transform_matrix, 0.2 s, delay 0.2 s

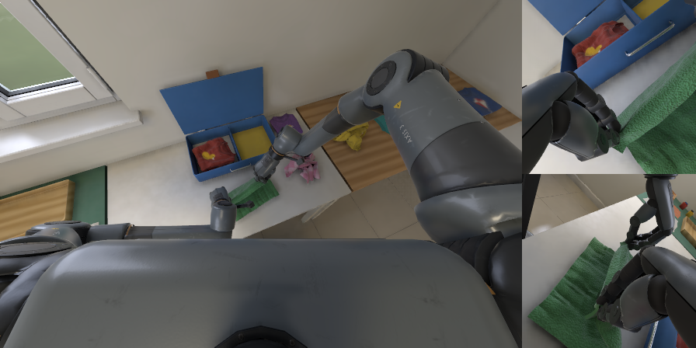R 436 -20 92, 1 0 -100, -56 83 -1, 0, tips 16 40 124, 24 52 125, 6 55 126, -13 48 121. L 339 144 73, 0 0 -100, -88 -47 0, 0, tips 16 -41 122, 24 -53 124, 6 -53 125, -13 -47 121. Base. Head 0 63. Camera 114 0 776, 45 0 -89, 0 -100 0
right matrix: -0.828 -0.561 0.006 0.436 -0.561 0.828 -0.004 -0.020 -0.003 -0.007 -1.000 0.092; gripper: 0.000; thumb: 0.016 0.040 0.124; index: 0.024 0.052 0.125; middle: 0.006 0.055 0.126; ring: -0.013 0.048 0.121
left matrix: 0.475 -0.880 0.000 0.339 -0.880 -0.475 0.004 0.144 -0.003 -0.002 -1.000 0.073; gripper: 0.000; thumb: 0.016 -0.041 0.122; index: 0.024 -0.053 0.124; middle: 0.006 -0.053 0.125; ring: -0.013 -0.047 0.121
base: 0.000 0.000 0.000
head: -0.002 1.099

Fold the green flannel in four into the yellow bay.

right matrix: -0.823 -0.568 0.006 0.419 -0.568 0.823 -0.004 -0.032 -0.003 -0.007 -1.000 0.071; thumb: 0.021 0.073 0.108; index: 0.022 0.033 0.116; middle: 0.006 0.042 0.119; ring: -0.012 0.048 0.121
left matrix: 0.498 -0.867 -0.008 0.326 -0.867 -0.498 0.004 0.138 -0.007 0.005 -1.000 0.057; thumb: 0.021 -0.069 0.109; index: 0.023 -0.038 0.117; middle: 0.006 -0.043 0.120; ring: -0.013 -0.048 0.121
